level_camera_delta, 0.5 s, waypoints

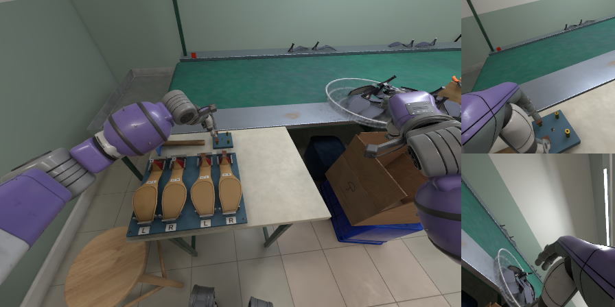R 421 256 330, 52 71 47, 7 -58 81, 68, tips 15 5 124, 23 88 125, 6 88 125, -10 41 66. L -63 414 467, 34 94 3, 8 0 -100, 21, tips 15 -22 124, 15 -72 125, 6 -44 75, -10 -41 66. Base. Head 10 50. Camera 509, 0 77 64, 100 0 0

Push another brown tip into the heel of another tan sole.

R500500500500500500501t500500500i500500500m500500500r500500500 L501529503500496499501t500500500i499500500m500500500r500500499 B500500500 E500500
